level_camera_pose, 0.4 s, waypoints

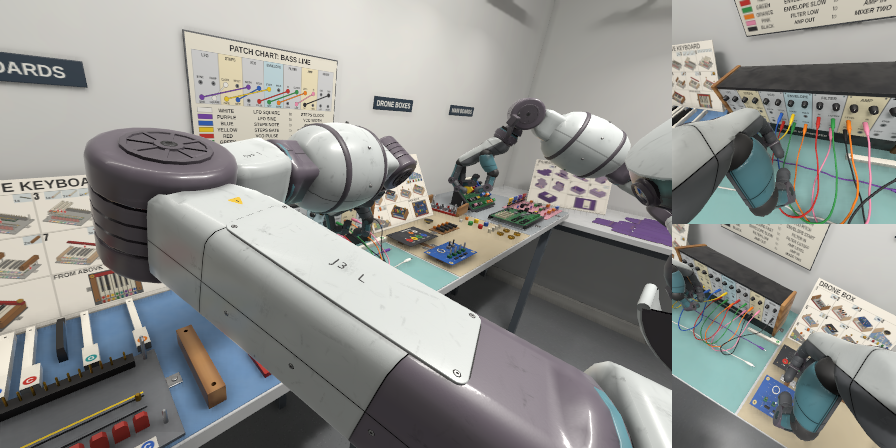R 421 216 871, 2 96 -27, -70 21 68, 8, tips 24 38 133, 26 78 135, 9 54 93. L 59 318 734, 21 94 27, 95 -14 -26, 9, tips 24 -38 133, 26 -79 135, 9 -55 92. Base. Camera 450, 3 36 93, 100 -7 0
R605554468502596473430521568008t500500500i500500500m500500500 L515580433521594527595486474009t500500500i500500500m500500500 B500500500

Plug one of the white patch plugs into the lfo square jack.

R605554468502596473430521568007m500499499 L533580444529594520574491434008
